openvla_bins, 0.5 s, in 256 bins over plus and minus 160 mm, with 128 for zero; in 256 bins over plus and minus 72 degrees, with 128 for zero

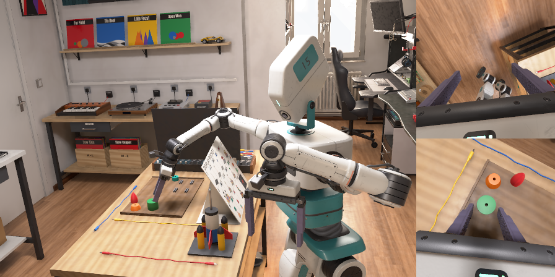R -243 268 1884, -35 90 26, -9 -31 95, 61. L 183 267 1107, 7 95 31, -87 -10 48, 128. Base. Camera 890, -7 -95 -31

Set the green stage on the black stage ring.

120 147 134 128 128 128 121 128 128 128 128 128 128 255 128 128 128
